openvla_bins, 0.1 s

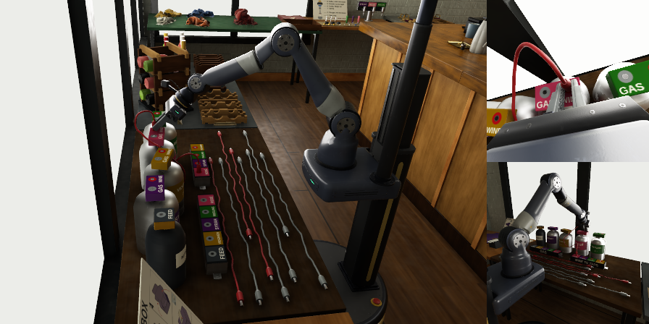R -320 -134 1509, -73 65 22, -17 -49 85, 16. Base. Camera 891, 6 -87 -49

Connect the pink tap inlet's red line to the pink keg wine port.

128 128 128 128 128 128 65 128 128 128
